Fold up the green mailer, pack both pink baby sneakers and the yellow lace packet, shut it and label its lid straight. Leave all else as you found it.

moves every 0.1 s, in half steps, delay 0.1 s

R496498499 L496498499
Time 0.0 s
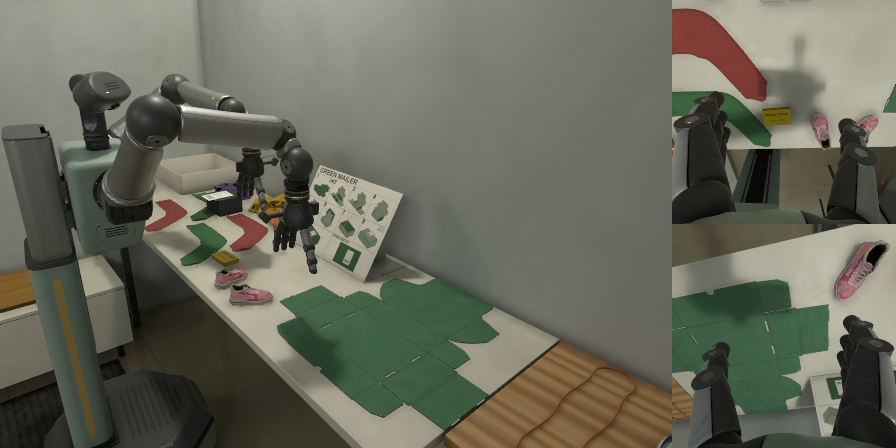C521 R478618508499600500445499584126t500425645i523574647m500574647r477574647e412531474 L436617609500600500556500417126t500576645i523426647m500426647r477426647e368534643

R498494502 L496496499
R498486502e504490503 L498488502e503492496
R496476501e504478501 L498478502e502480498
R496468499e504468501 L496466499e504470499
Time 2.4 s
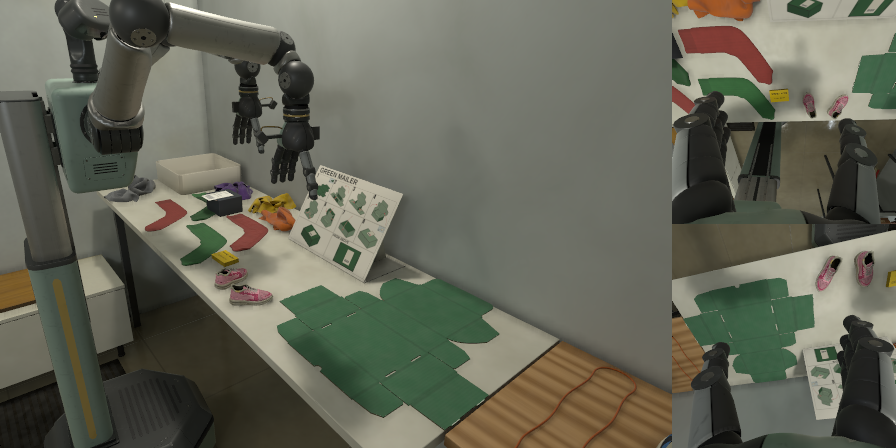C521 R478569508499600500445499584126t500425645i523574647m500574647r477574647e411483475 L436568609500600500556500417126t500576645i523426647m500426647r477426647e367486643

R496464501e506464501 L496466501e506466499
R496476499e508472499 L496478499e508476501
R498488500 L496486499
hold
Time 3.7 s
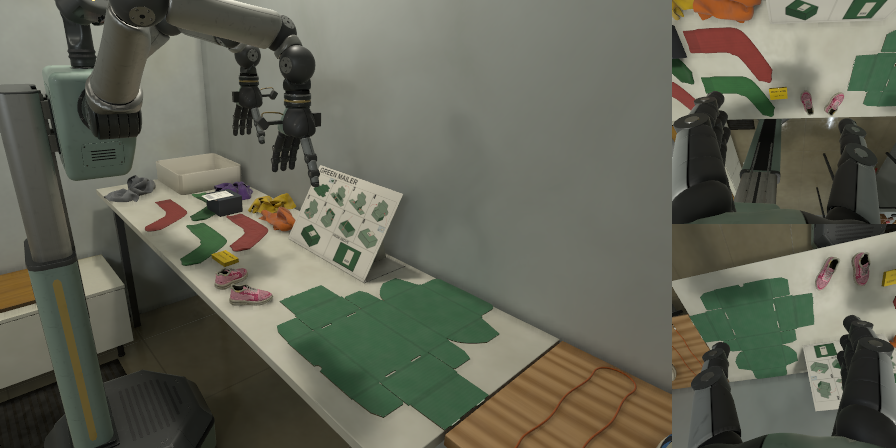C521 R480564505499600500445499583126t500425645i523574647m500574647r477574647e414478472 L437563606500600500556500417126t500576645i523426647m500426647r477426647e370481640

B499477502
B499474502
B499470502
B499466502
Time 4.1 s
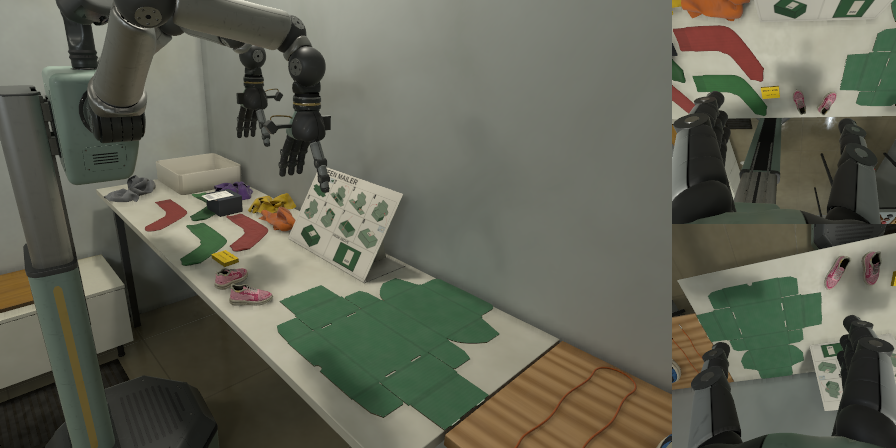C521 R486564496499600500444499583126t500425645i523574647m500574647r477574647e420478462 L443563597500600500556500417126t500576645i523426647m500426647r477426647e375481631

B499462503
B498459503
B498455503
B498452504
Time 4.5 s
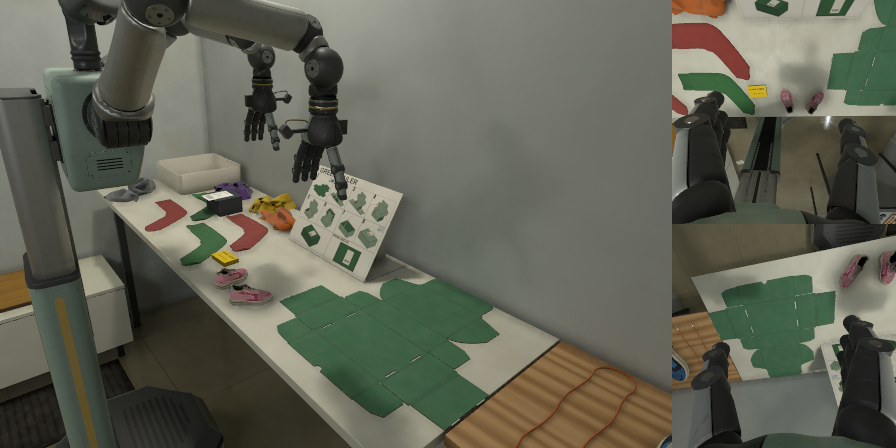C521 R496564482499600500444499583126t500425645i523574647m500574647r477574647e430478448 L452563583500600500557500418126t500576645i523426647m500426647r477426647e384481616

B498449504
B498446504
B498446504
B498444504
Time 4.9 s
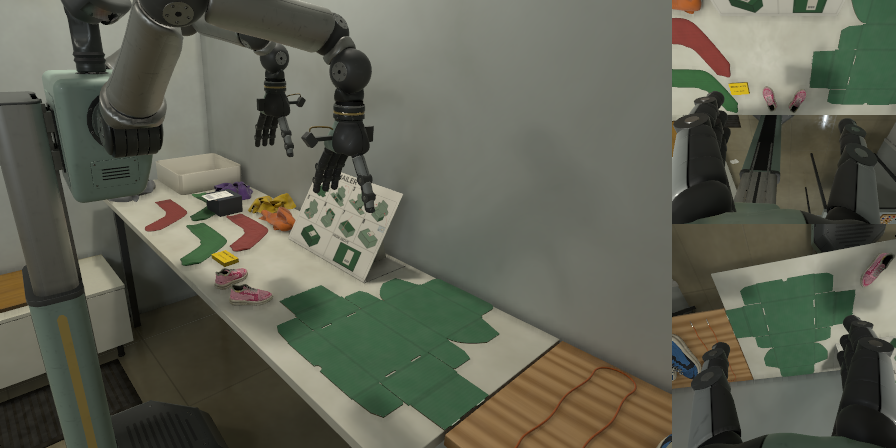C521 R509564464499600500443499582126t500425645i523574647m500574647r477574647e444478430 L464563564500600501558500419126t500576645i523426647m500426647r477426647e395481597

B498441504
B498440504
B498439504
B498439505
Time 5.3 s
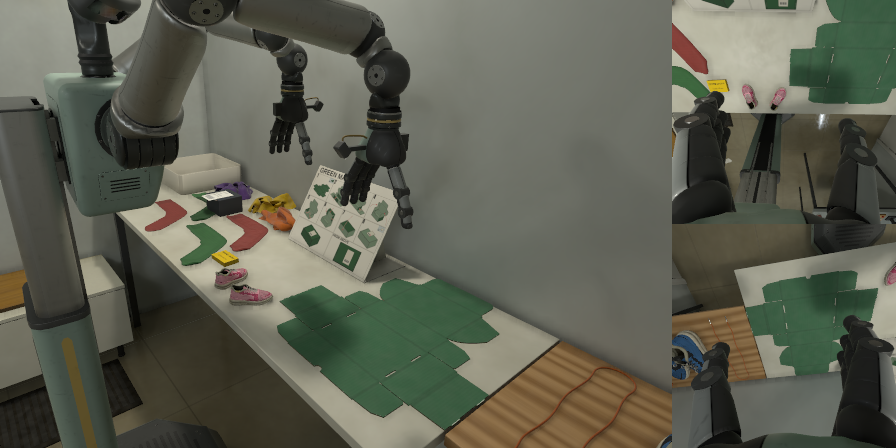C521 R524564445499600500442499581126t500425645i523574647m500574647r477574647e459477409 L478563544500600500559500419126t500576645i523426647m500426647r477426647e408481576

B497438505
B497438505
B498438504
B498440504
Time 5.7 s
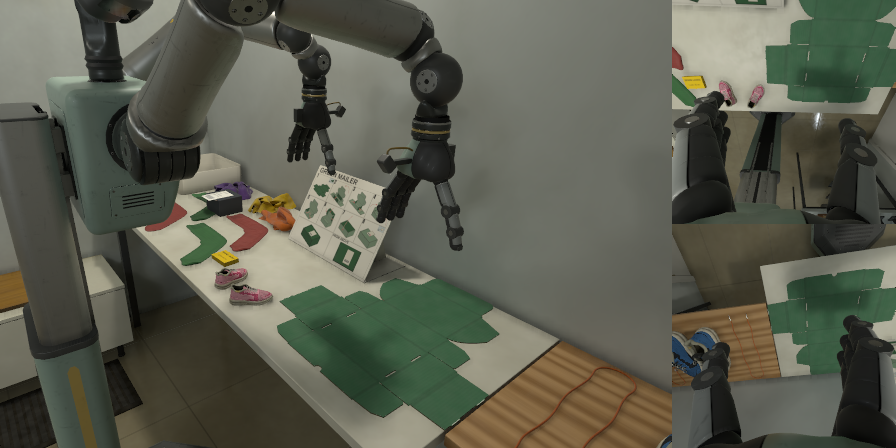C521 R540564424499600500440499580126t500425645i523574647m500574647r477574647e476477387 L492563523500600500560500420126t500576645i523426647m500426647r477426647e423481553

B498441504
B498441505
B498443504
B498444504
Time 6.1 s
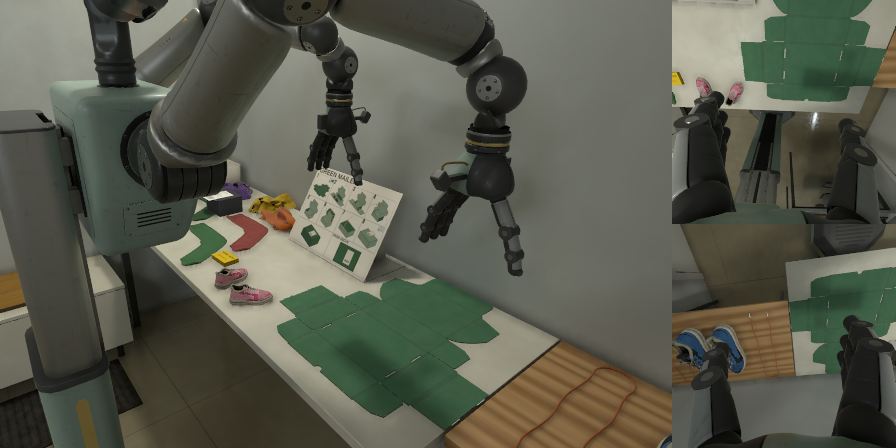C521 R556564405499600500439499579126t500425645i523574647m500574647r477574647e492477367 L506563503500600500561500421126t500576645i523426647m500426647r477426647e436481533

B498447504
B498450504
B498452503
B498455503
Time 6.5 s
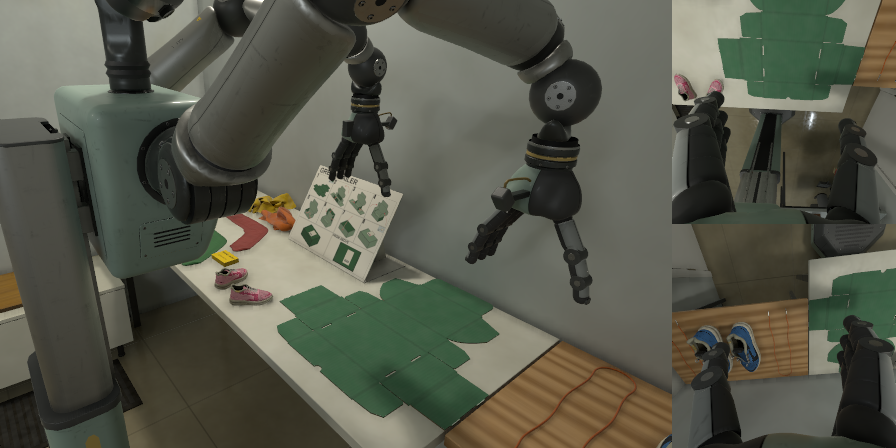C521 R570564388499600500438499579126t500425645i523574647m500574647r477574647e506477350 L519563485500600501562500422126t500576645i523426647m500426647r477426647e448481515

B498458503
B499461503
L496498499 B499465503
B499469502
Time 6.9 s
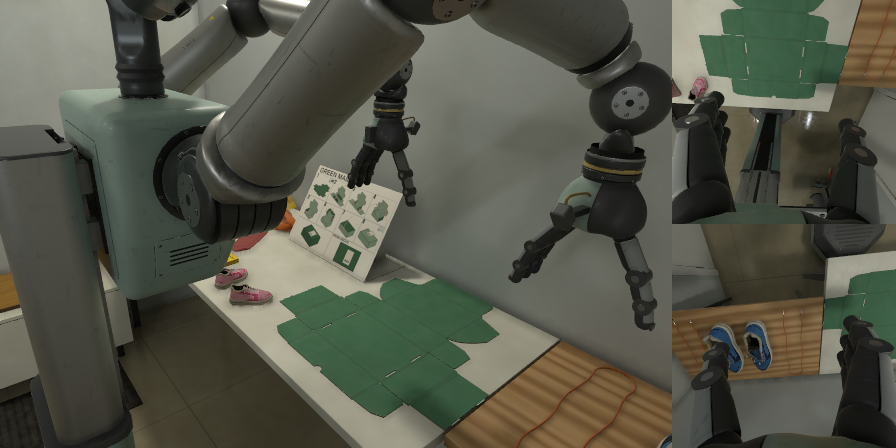C521 R580564375499600500438499578126t500425645i523574647m500574647r477574647e517477337 L529563472500600501563500422126t500576645i523426647m500426647r477426647e458481501

B499472502
B499477502
B499481502
B499485501
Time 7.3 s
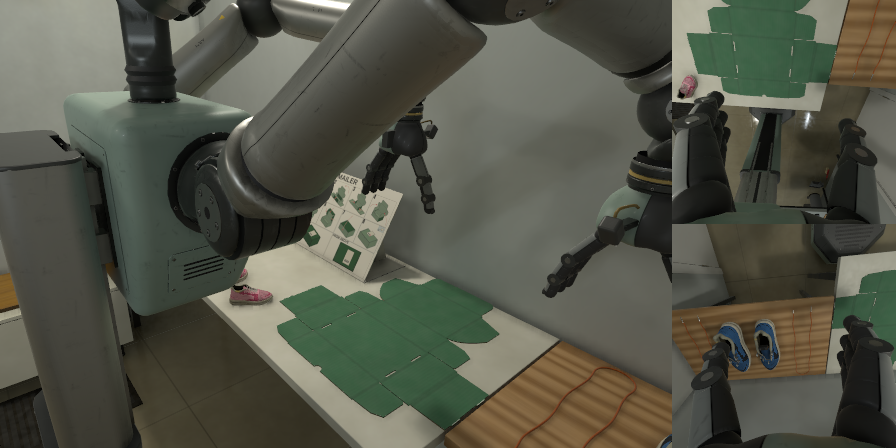C521 R587564368499600500437499578126t500425645i523574647m500574647r477574647e523477329 L535563464500600501563500423126t500576645i523426647m500426647r477426647e463481493

B499490500
B500495500
hold
hold
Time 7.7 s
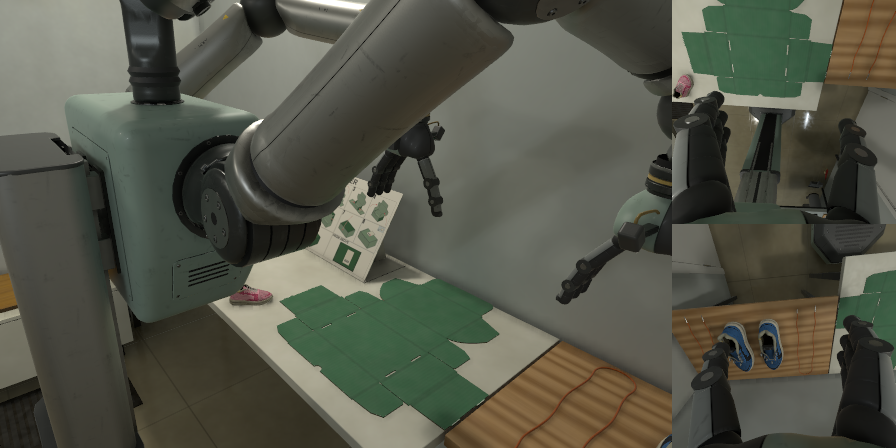C521 R588564365499600500437499578126t500425645i523574647m500574647r477574647e525477326 L536563462500600501563500423126t500576645i523426647m500426647r477426647e465481490

hold
hold
hold
hold
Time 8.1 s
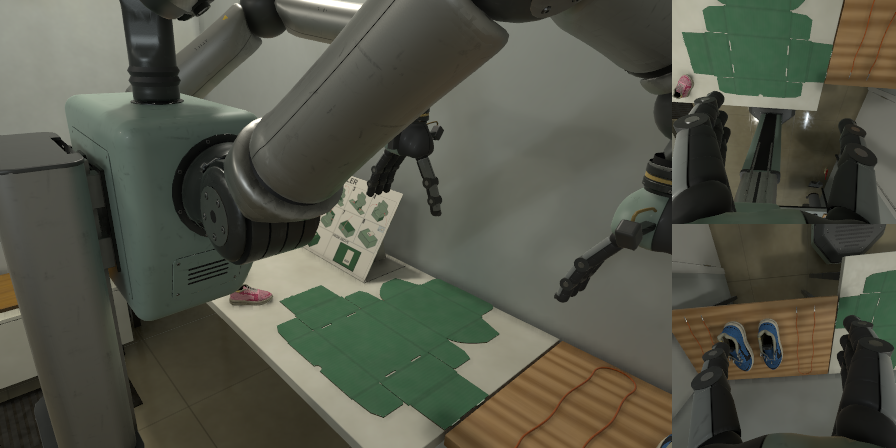C521 R588564366499600500437499578126t500425645i523574647m500574647r477574647e525477326 L536563462500600500563500423126t500576645i523426647m500426647r477426647e465481490

Ri500504499r500504499
Ri500512494r500512494
Ri500518490r500518490
Ri500518490r500518490
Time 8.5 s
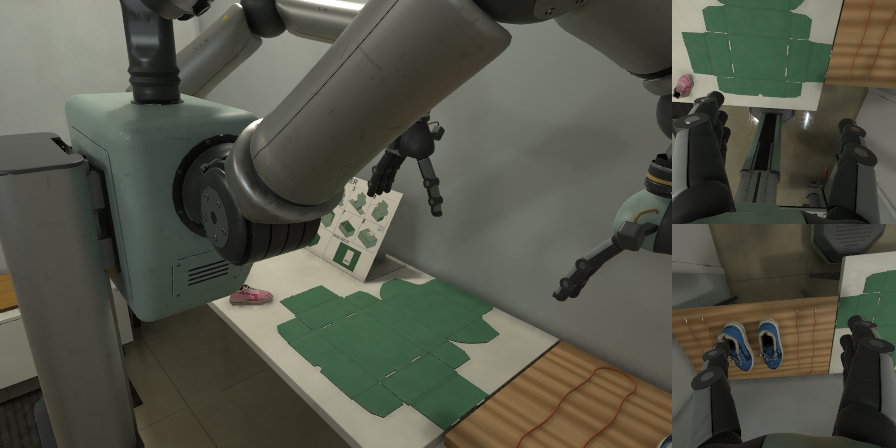C521 R588564366499600500437499578126t500425645i523583642m500574647r477583642e525477326 L536563462500600500563500423126t500576645i523426647m500426647r477426647e465481490

Ri500514491r500514491
Ri500512491r500512491
Ri500506495r500506495
Ri500508493r500508493
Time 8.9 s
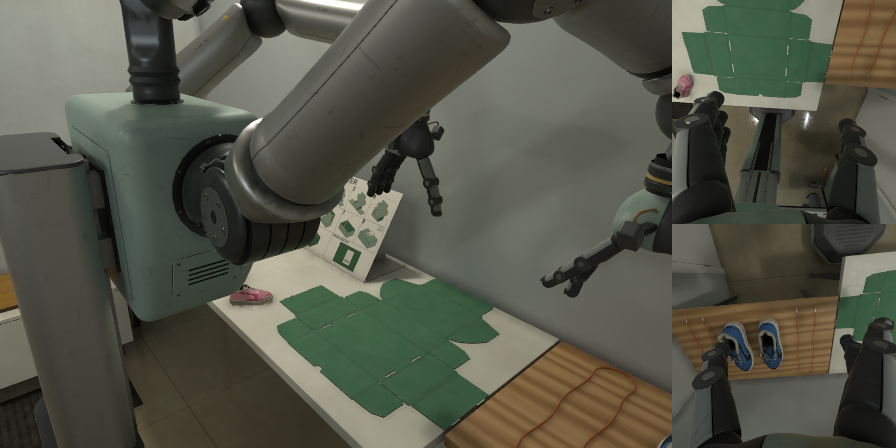C521 R588564366499600500437499578126t500424645i523598634m500574647r477598634e525477326 L536563462500600500563500423126t500576645i523426647m500426647r477426647e465481490

Ri500504496r500504496
R496498499i500503497r500503497
R496502497500502500500i500502498r500502498
R495508493502508500500i500503498r500503498
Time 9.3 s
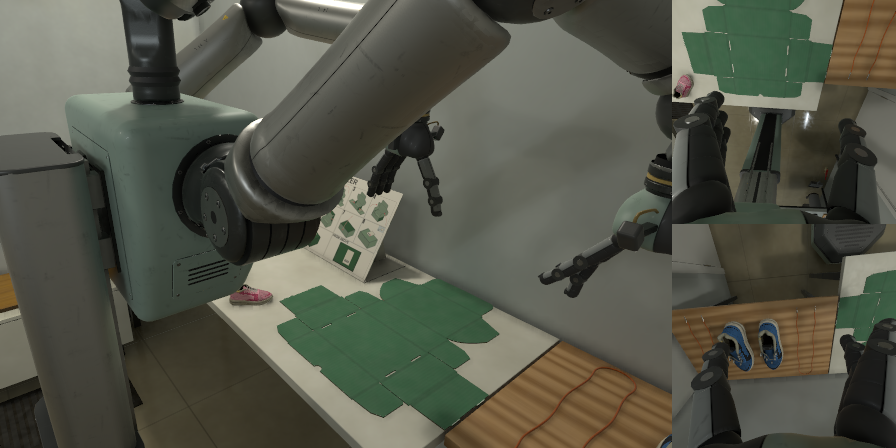C521 R588565365499600500438499578126t500424645i523600632m500574647r477600632e525478326 L536563462500600500563500423126t500576645i523426647m500426647r477426647e465481490

R494514487502512500500
R494522483504514503500
R493528481504518503500
R493536481504522503500i500501499r500501499
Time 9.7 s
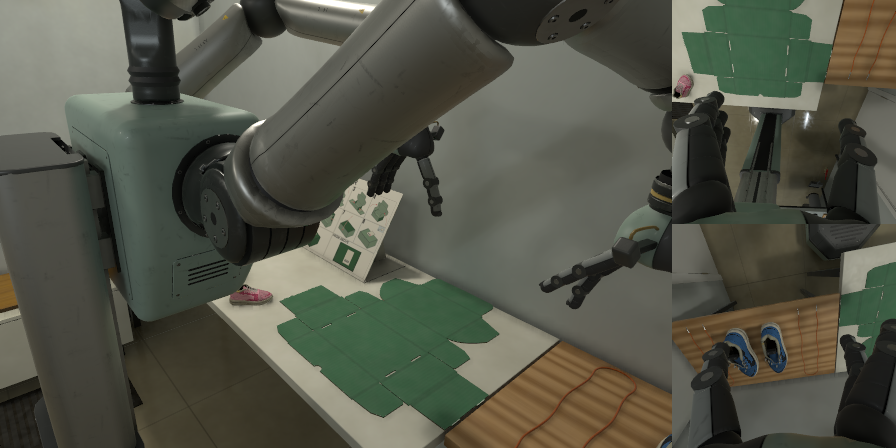C521 R588570362498600503447496585126t500424645i523602630m500574647r477602630e526482321 L536563462500600500563500423126t500576645i523426647m500426647r477426647e465481490

R489544480506524503500
R487550480505528505500
R482558483507530507500
R479568489507530507500e513562463
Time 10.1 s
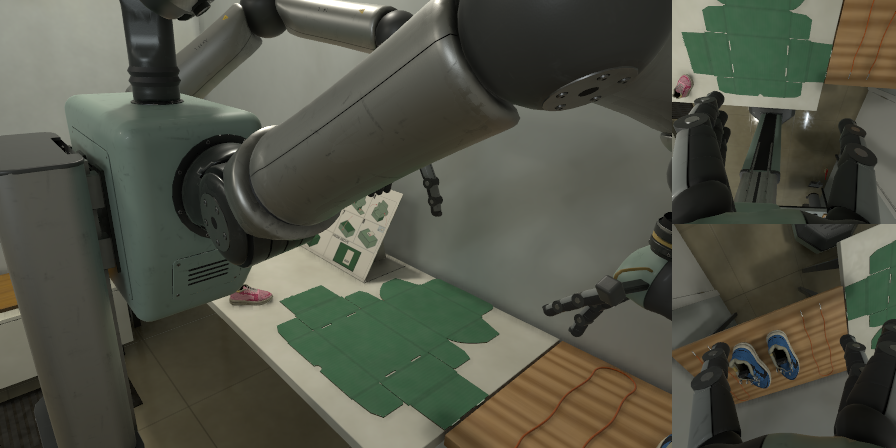C521 R585581358495600508466490593126t500424645i523603629m500574647r477603629e527491314 L536563462500600500563500423126t500576645i523426647m500426647r477426647e465481490

R476574497507532509500e517570466
R471580506507534511500e520574472
R467584518504532513500e522582475
R461588531504532515500e523588479
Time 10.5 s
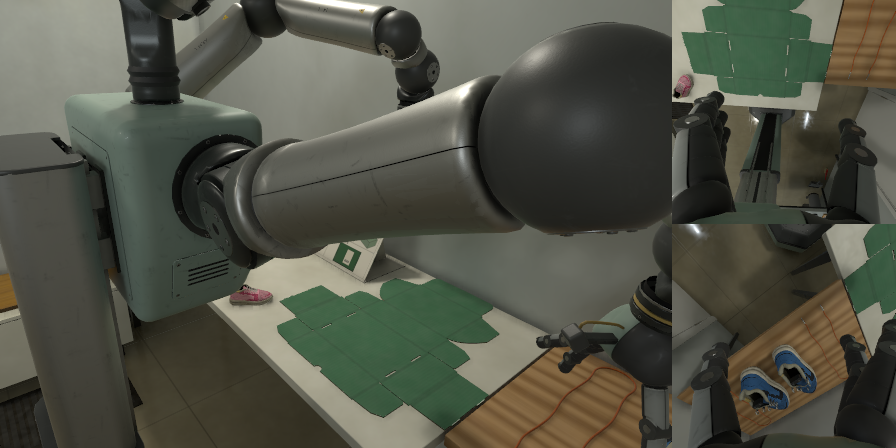C521 R580599360489598515490484598126t500424645i523603629m500574647r477603629e530507306 L536563462500600500563500423126t500576645i523426647m500426647r477426647e465481490

R456590542504532515500e524590487
R452592556504530515500e527594496
R448586570504528517500e530598504
R440582585504526517500e534602515
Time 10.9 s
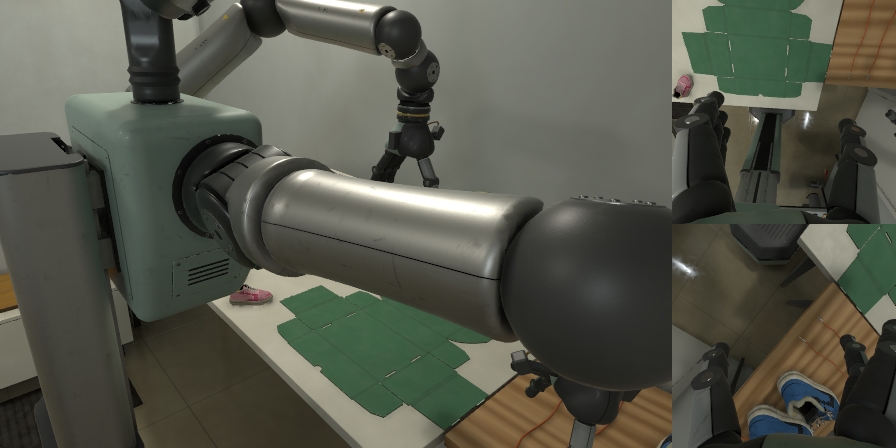C521 R571619372481596521516482597126t500424645i523603629m500574647r477603629e535527305 L536563462500600500563500423126t500576645i523426647m500426647r477426647e465481490

R436576596502522516500
R433566604500518514500
R426560613498518514500e539592554
R424546617498516512500e539582566
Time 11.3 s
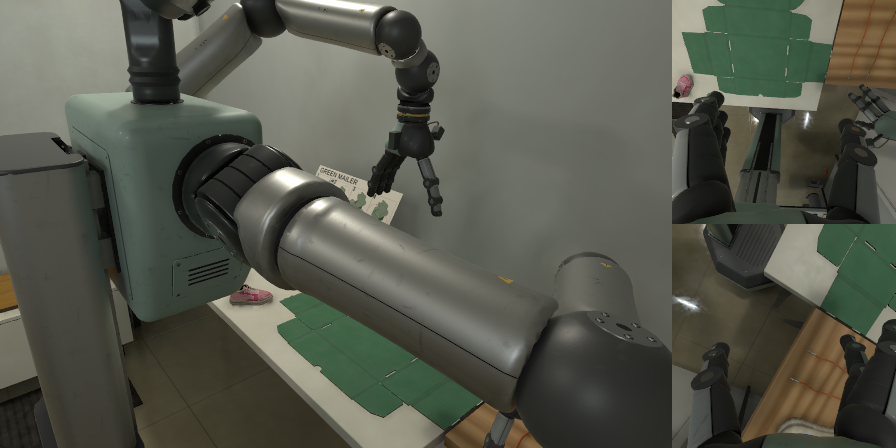C521 R556635395474593525532485593126t500424645i523603629m500574647r477603629e543548314 L536563462500600500563500423126t500576645i523426647m500426647r477426647e465481490

R419536622497512508500e540574576
R415528618495508505500e539564584
R413518617495508503500e538556594
R412510611e535544602
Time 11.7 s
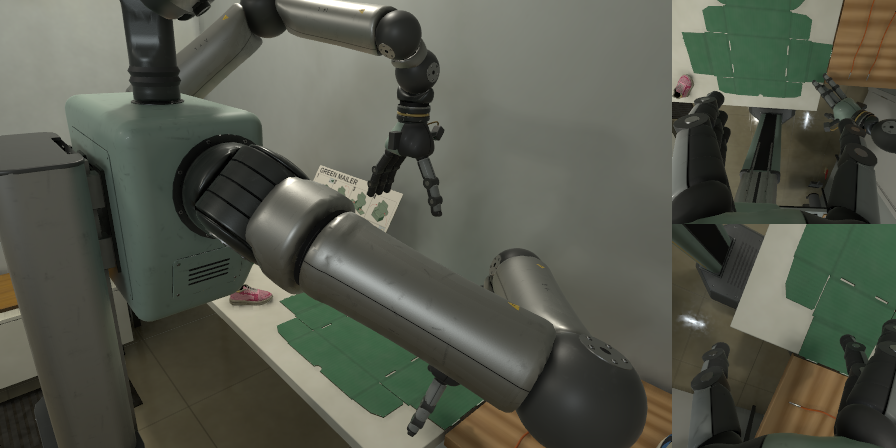C521 R539641421471593524540489591126t500424645i523603629m500574647r477603629e552563332 L536563462500600501563500423126t500576645i523426647m500426647r477426647e465481490

R413502605496504497500e532532607
R414496595497504494500e527522613
R416492585499502492500e521512612
R419488576499500490500e517502613
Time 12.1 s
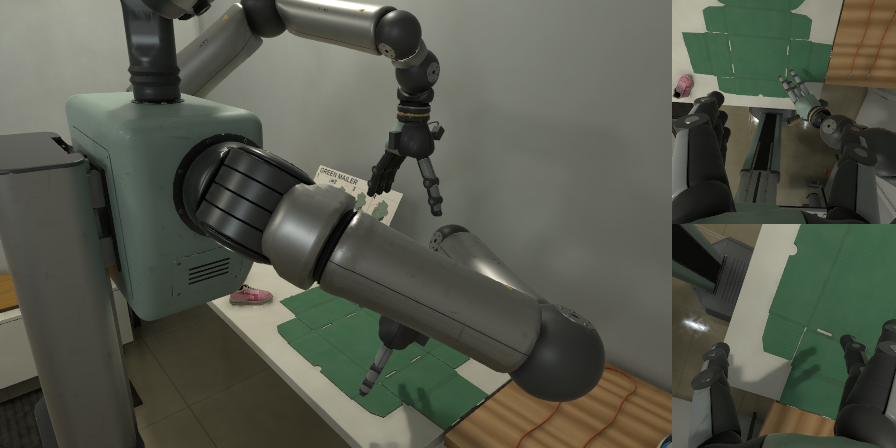C521 R520641442475594522541490590126t500424645i523603629m500574647r477603629e558568357 L536563462500600500563500423126t500576645i523426647m500426647r477426647e465481490

R425486564500500488500e511492613
R428486557502498486500e505484610
R433484549504496486500e500478605
R438484542504494486500e497472598
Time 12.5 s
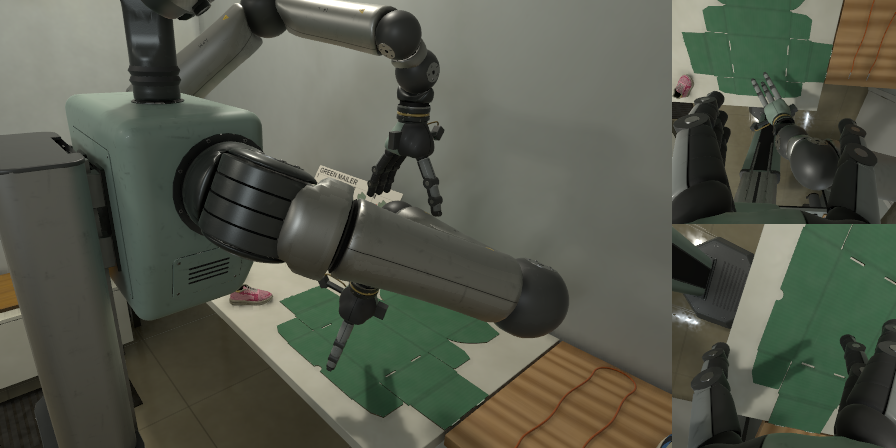C521 R505639455484596523539485591126t500424645i523603629m500574647r477603629e560565381 L536563462500600500563500423126t500576645i523426647m500426647r477426647e466481490

R443486537502490488500e491466598
R448488529502488488500e486464589
R452490524502488488500e483464580
R455490518502486488500e480462576
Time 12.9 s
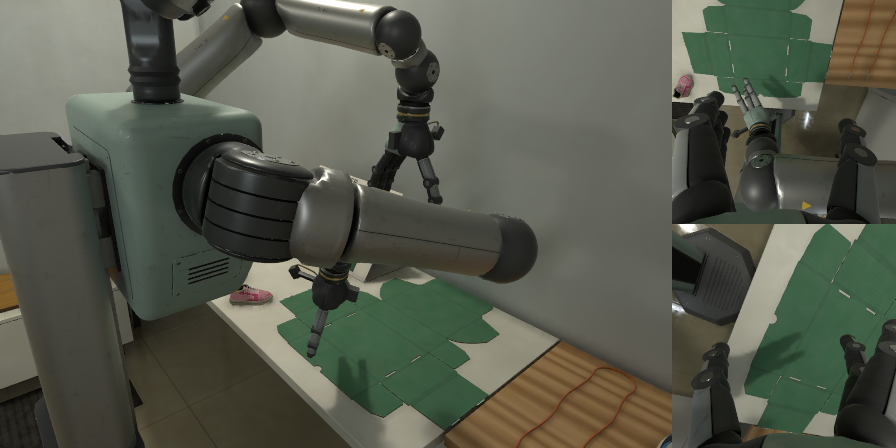C521 R494636462491597523530481593126t500424645i523603629m500574647r477603629e557558402 L536563462500600500563500423126t500576645i523426647m500426647r477426647e466480490

R462492515499486490500e479466566
R468494512499486490500e478468558
R473496508499488490500e479472550
R477498505499488492500e478474541
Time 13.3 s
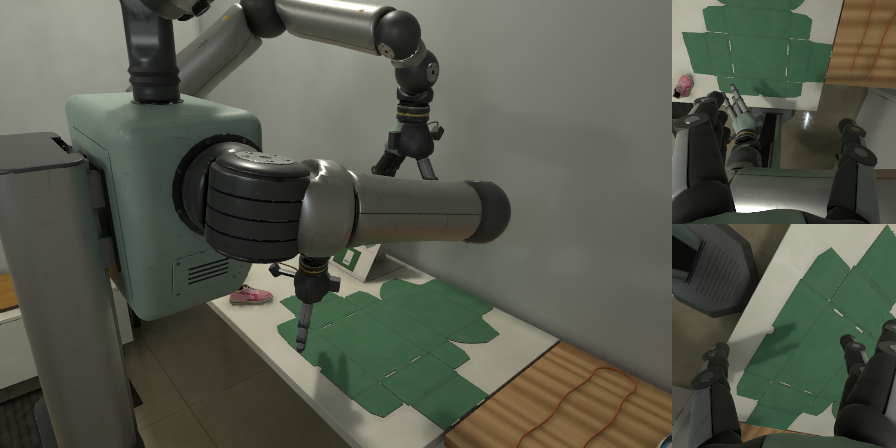C521 R488635465497597522519479596126t500424645i523603629m500574647r477603629e552550415 L536563462500600500563500423126t500576645i523426647m500426647r477426647e465481490

R481498504499490492500e481474536
R486498502499492492500e482476532
R488498502499492494500e485482524
R490500501499494496500e490486517
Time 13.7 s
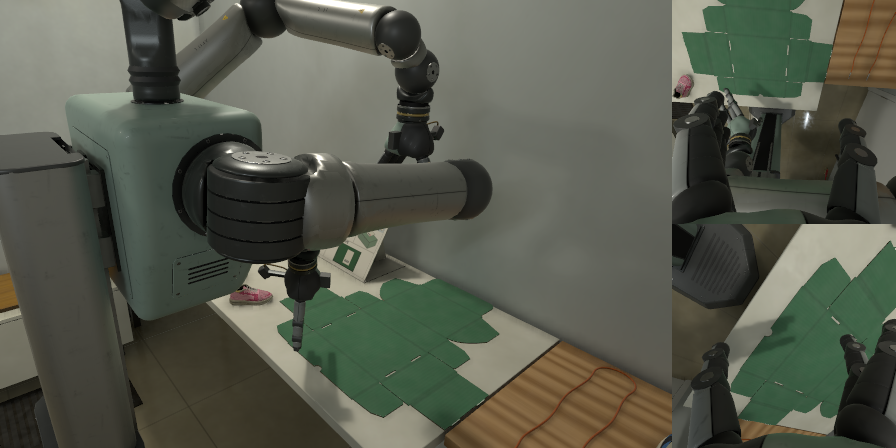C521 R485635465501598521510479597126t500424645i523603629m500574647r477603629e548545423 L536563462500600500563500423126t500576645i523426647m500426647r477426647e466480490

R492500501498496498500e492490511
R496498499500498498500
hold
hold
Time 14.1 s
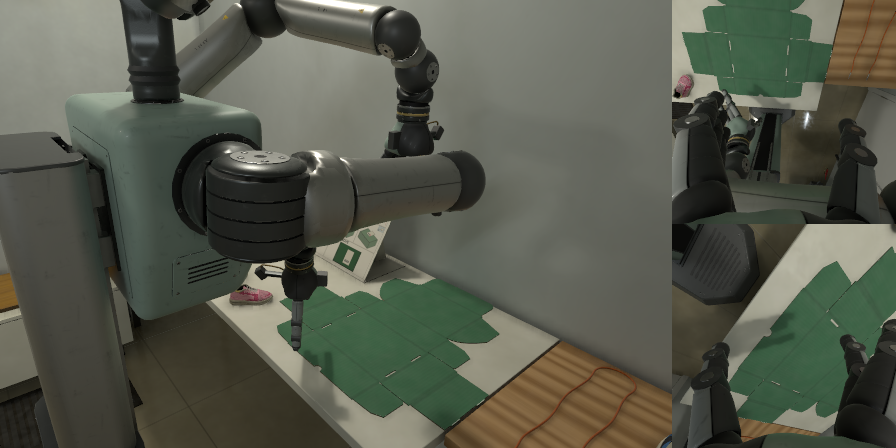C521 R484635466502598521508479597126t500424645i523603629m500574647r477603629e547544425 L536563462500600500563500423126t500576645i523426647m500426647r477426647e466480490

hold
hold
hold
R494498499
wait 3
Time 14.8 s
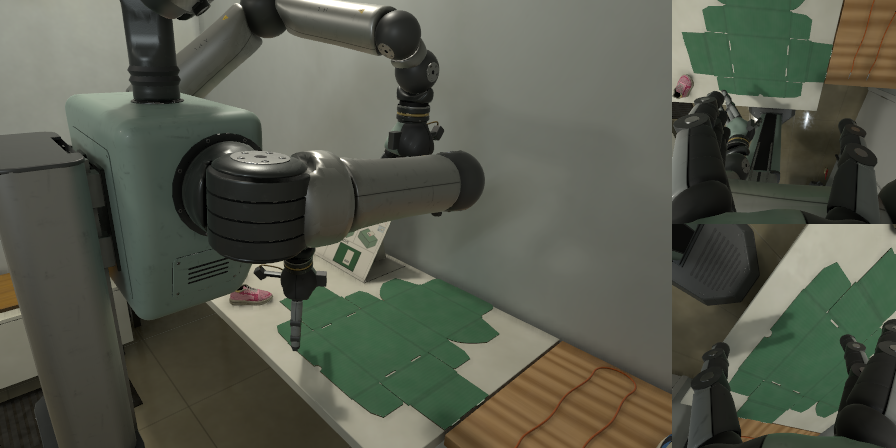C521 R484635466502598521508479597126t500424645i523603629m500574647r477603629e546544425 L536563462500600500563500423126t500576645i523426647m500426647r477426647e466480490

R499502504500502500500t500503500m500498500e497492504 L486510526e486494514
R499504508500506500500t500506500m500494500e495486507 L475520551e475492535
R499504510500506500500t500509500m500491500e495484509 L470520558e476500543
R498502512500506500500t500510500m500490500e493486507 L473520553
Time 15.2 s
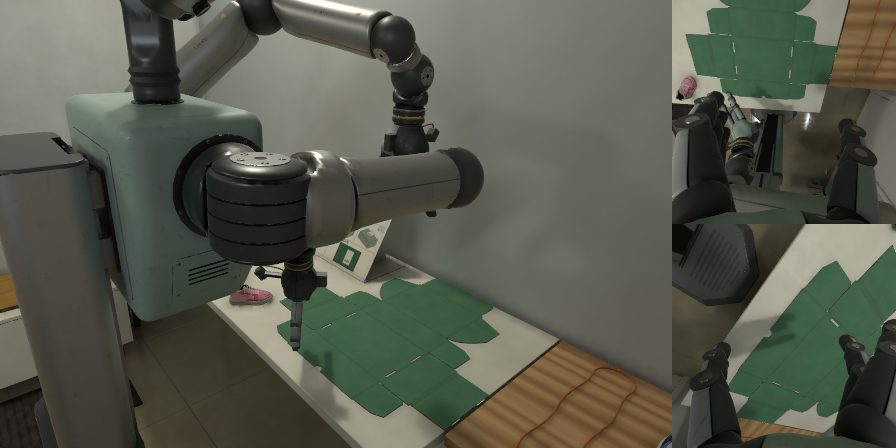C521 R484636466502598521511479597123t500429645i523603629m500569647r477603629e545541427 L533566469500600500563500423126t500576645i523426647m500426647r477426647e461479496

R499504508t500510500m500489500e493494505 L477520547
R499504508500504500500t500508500m500489500 L480520546
R499504508500506500500t500507499m500489499 L478524545
R497504508500506500500t500506499m500489499 L478528543
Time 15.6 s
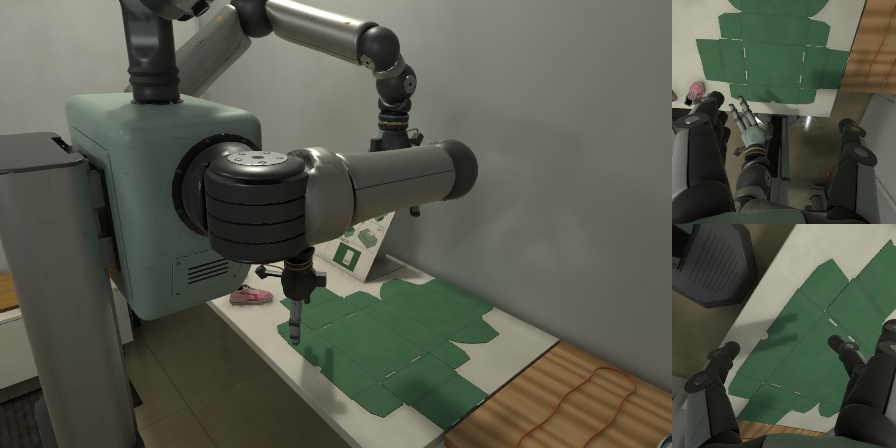C521 R484637469503598520514479597099t500439646i523603629m500556647r477603629e544541428 L528571480500600500563500423126t500576645i523426647m500426647r477426647e457481505

R494506511500506500500t500506499m500489499 L477534547e488524541
R494508513500506500500t500507500m500489495 L477538547
R492510513500504500500t500508500m500489491 L478542545
R492510511500504498500t500509500m500489487 L478546545
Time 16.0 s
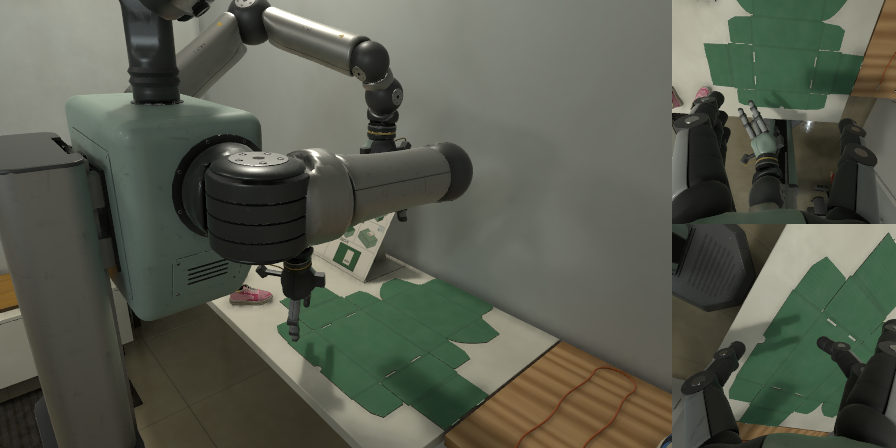C521 R483639472504598520519480596078t500446645i523603629m500542644r477603629e542542430 L524579491500600500563500423126t500576645i523426647m500426647r477426647e454486513

R490510513500506498500t500509497m500491488 L478552545
R490512515502506500500t500509494m500496493 L478556543
R490514515502506500500t500509491m500497497 L478560545
R490514515500504500500t500509488 L480560544
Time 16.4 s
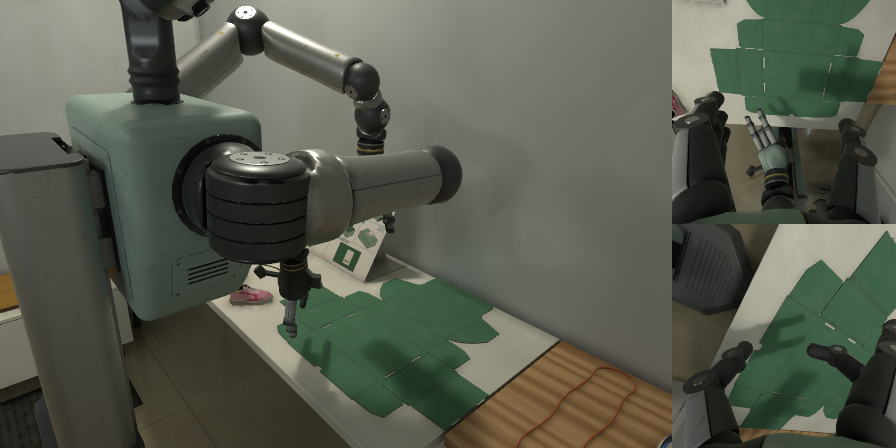C521 R481642475505598520523479595057t500457642i523603629m500532631r477603629e539545433 L519591502500600500563500423126t500576645i523426647m500426647r477426647e451492521

R488514513500504500500t500509489 L480566540
R490516513500506500500t500503495 L481570538
R490516511500506500500t500502497 L483572534
R490518511500504500500t500501498 L486580532
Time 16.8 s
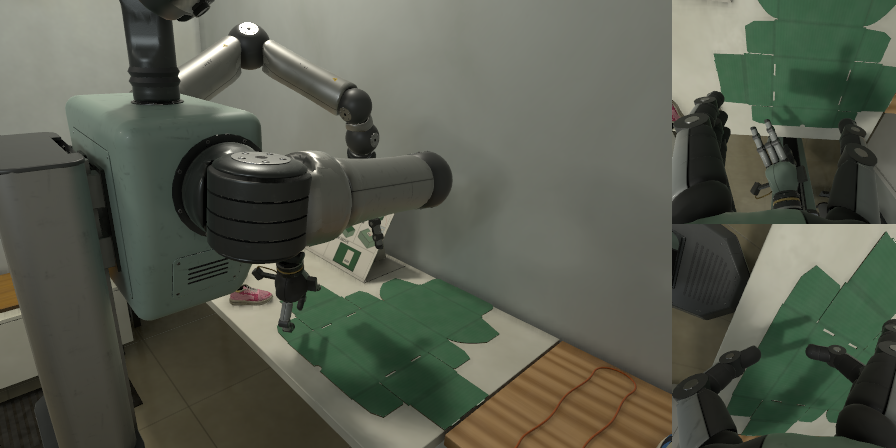C521 R479646479506598520526480594047t500466630i523603629m500531631r477603629e535548436 L515606511500600500563500423126t500576645i523426647m500426647r477426647e450501527

R490518511502504500500t500500502m500498499 L486588528e504572531
R491518509502506500500t500502502i500497503m500493498r500497503e490526503 L489590525e504580531
R491520509500506500500t500501500i500500501m500501500r500500501 L489594521e507576521
R491522507500504500500 L489596519e511568512
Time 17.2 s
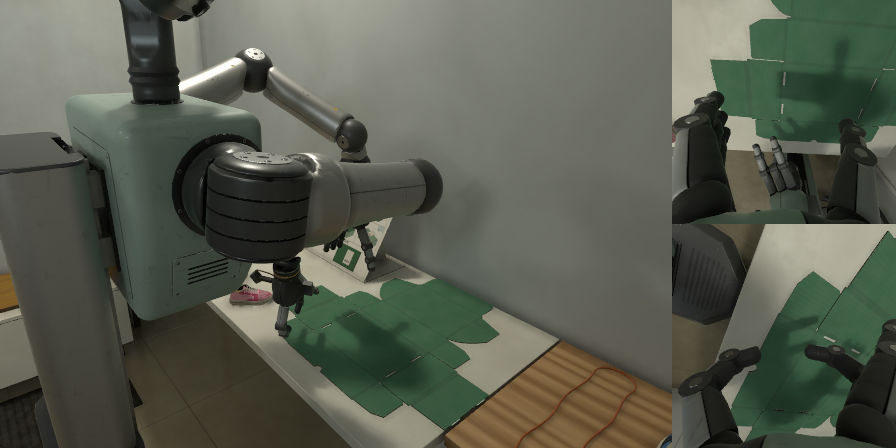C521 R477650481506598520530479593042t500467631i523602630m500527630r477602630e533553437 L513626518500600500563500423126t500576645i523426647m500426647r477426647e451517533

R491522507500504500500i500501499m500504501r500501499 L489600519e509578511
R491520507500506498500 L491594519500500498500e505580509
R491518505 L490584517e503566505
R493516505502504500500 L492568513
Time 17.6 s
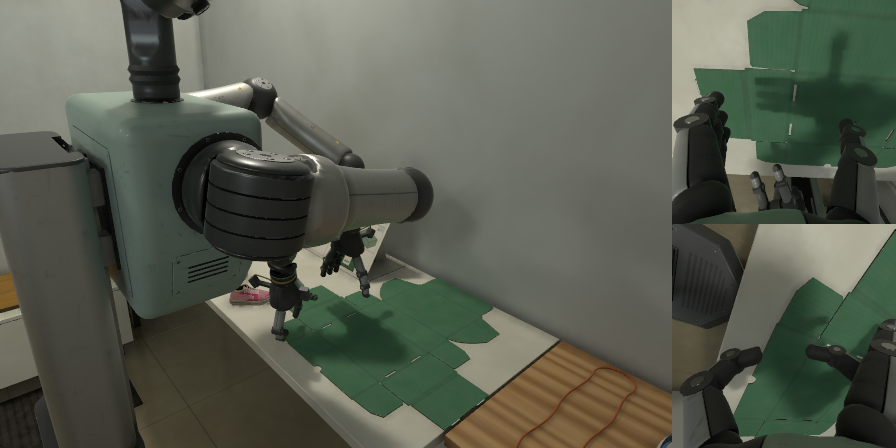C521 R475655483507598519533480592045t500468629i523601630m500530630r477601630e529556439 L510648523500600500563500422126t500576645i523426647m500426647r477426647e452532535

R497506504i500502498r500502498 L497536506
hold
hold
L498496498
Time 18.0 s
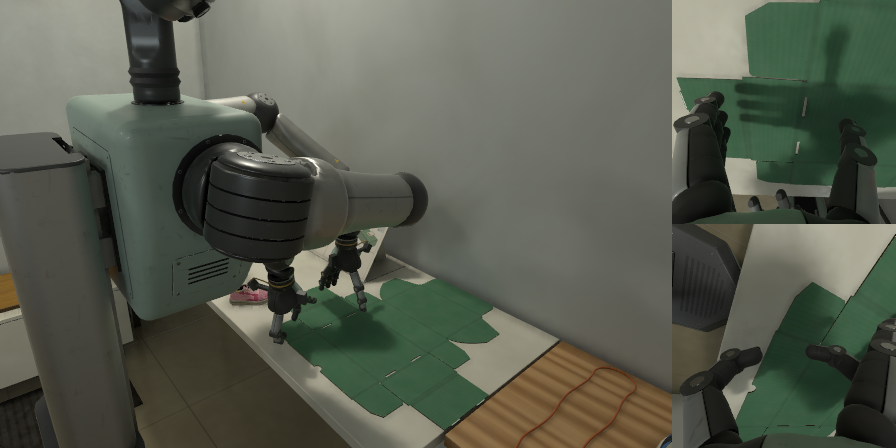C521 R475657484507598520535479591045t500468629i523601631m500531630r477601631e529557439 L510655524500600500563500422126t500576645i523426647m500426647r477426647e453535535

hold
hold
R501498496
R503498496 L499496496
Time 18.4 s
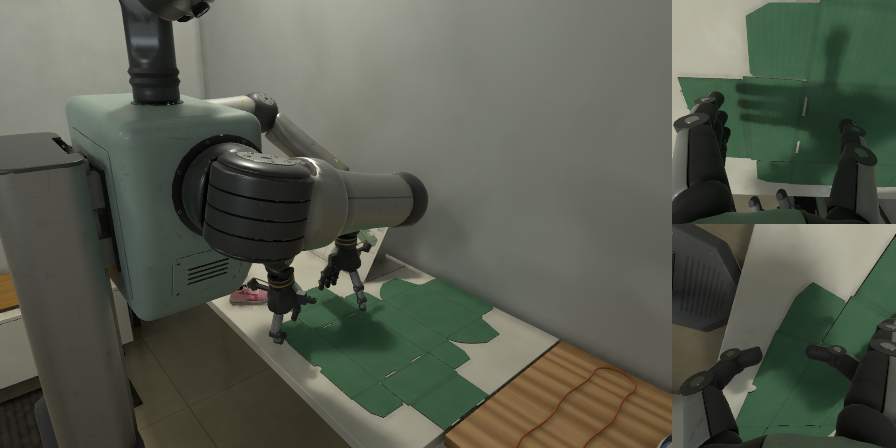C521 R475657484507598520535479591045t500468629i523601631m500531630r477601631e529557439 L510655524500600500563500422126t500576645i523426647m500426647r477426647e453535535

hold
hold
hold
R504524501 L496534497504498503500e509540493
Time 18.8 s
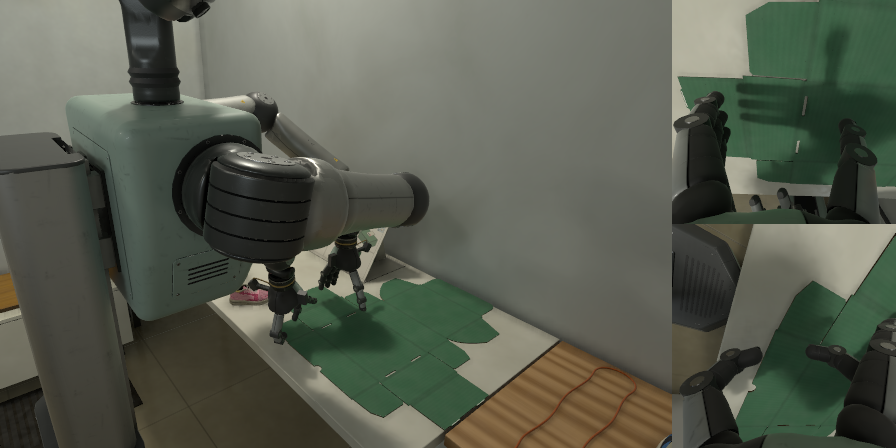C521 R475657484507598520535479591045t500468629i523601631m500531630r477601631e529557439 L509655524500600500563500422126t500576645i523426647m500426647r477426647e453535535

R508548503500498500500e501550480 L494564497505498505500e518566488
R510548501e501556478 L496554497
R508536499 L500524498500500500500
R502520498 L498516498
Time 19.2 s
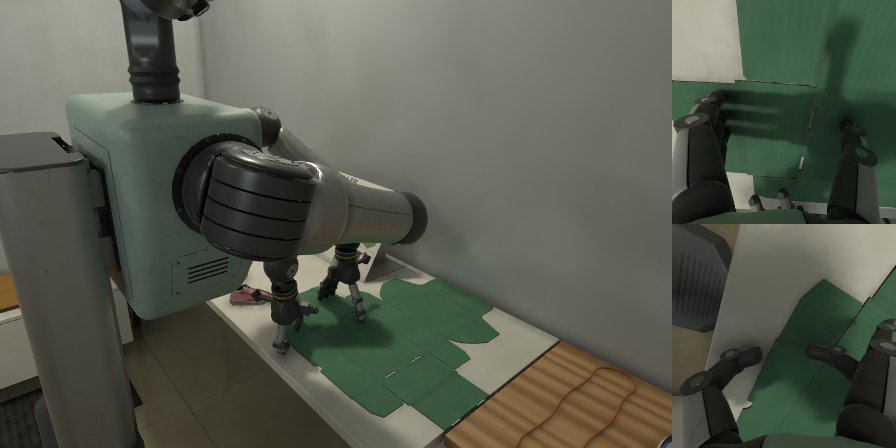C521 R476666485507598520534479592045t500468629i523601631m500531630r477601631e529566436 L509664524499600501564502423126t500577644i523426646m500426647r477426647e454544534

R499512496e499520492 L498520498
R498512498e499520492 L498520498
hold
L498520498t500498501
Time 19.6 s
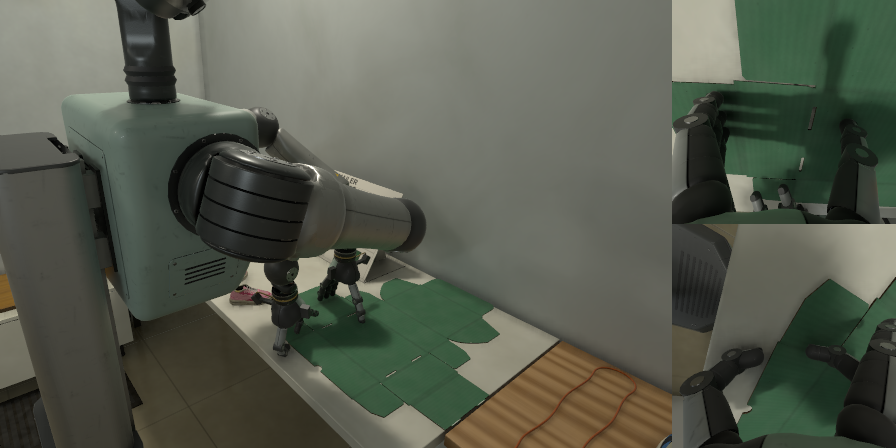C521 R476666485507598518534480592043t500470627i523601631m500531630r477601631e528568435 L509664524500600501564501423126t500576644i523425646m500425646r477425646e454544534

Rt500497502
R500510500t500497503 Li500502501m500502501r500502501
R506506503t500496503
R511504508
R515502510t500496503 Li500503501
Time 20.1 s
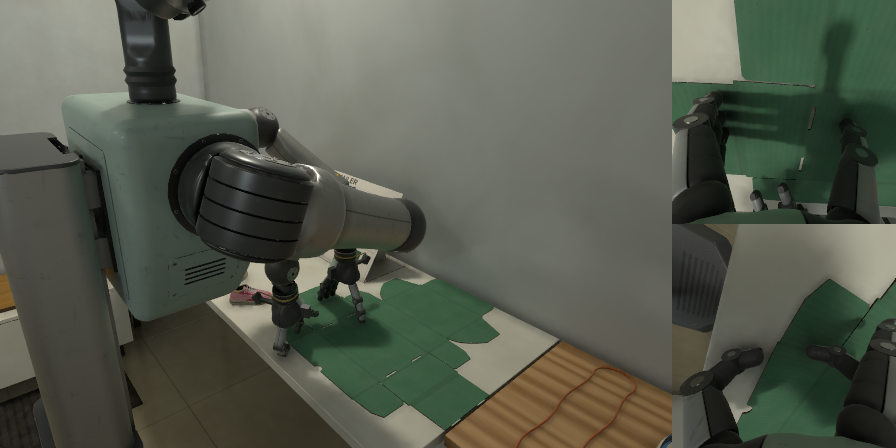C521 R476666485506598518534481592044t500468628i523601631m500531630r477601631e529568435 L509664524500600501564501423126t500576644i523425646m500425646r477425646e454545534

R517502510t500497503 Lm500503501r500503501
R517500510t500498503
R517500508 Lt500497501
R514496504t500500502
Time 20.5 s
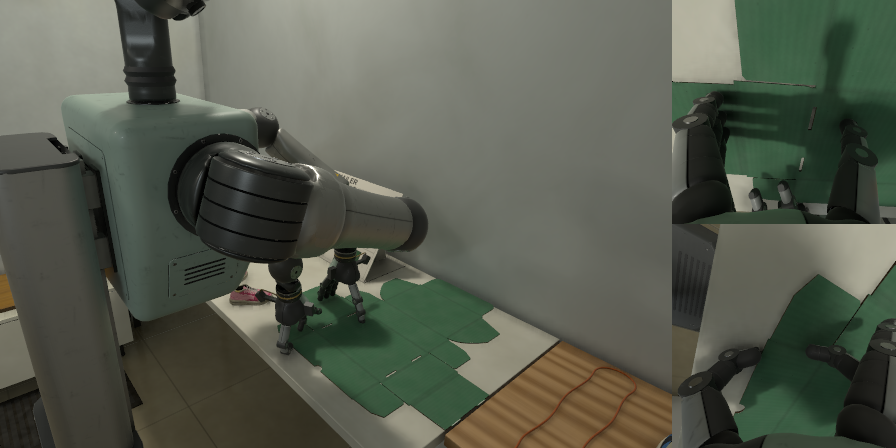C521 R478666487506598519534480592048t500465630i523601631m500531630r477601631e530567434 L509664524500600501563501423126t500577644i523425646m500425646r477425646e454545533

R510492501 Lt500497502
R508484501t500503500 Lt500496502
R508476501505500497500t500505499 Li500503502
R508472503506500497500t500506499 Lm500503502r500503502
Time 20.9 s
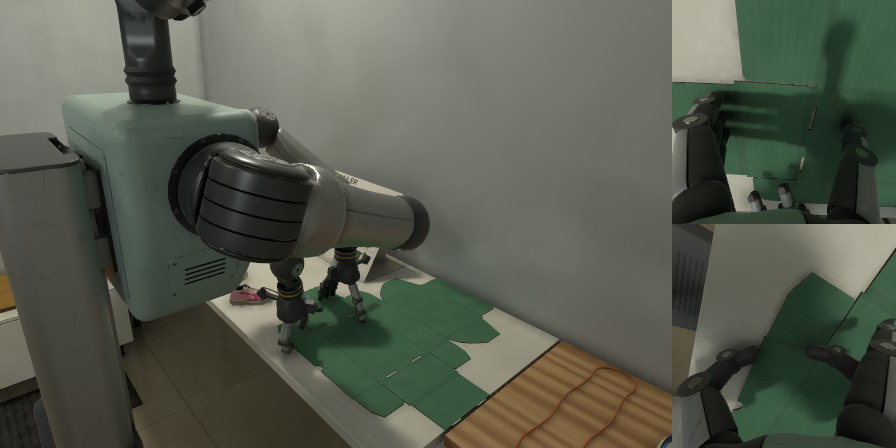C521 R479663488507598520534479592050t500463632i523601631m500531630r477601631e530566434 L509664524499600501564501423126t500577644i523426646m500426646r477426646e454545534

R509472505t500507498
R515466508505500497500 Lt500496503
R517460510506500497500t500504497 Lt500496502i500504501
R518456515506500497500t500500498e516466500 Lm500504501
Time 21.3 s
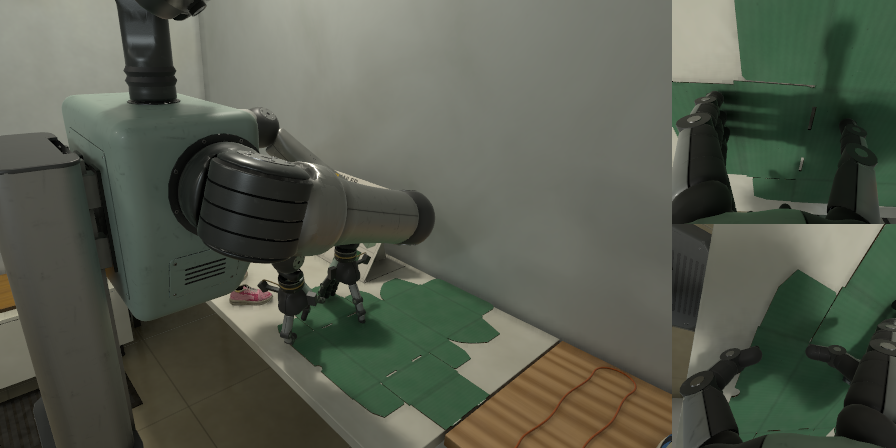C521 R481657489509597524534475591044t500468630i523601631m500531630r477601631e533562434 L509664524499600501564501423126t500576645i523425647m500426647r477426647e454544534

R522460517506500499500t500499499
R524468517506500499500
R524478517504500499500 Lt500495502r500504501
R515488512502500498500
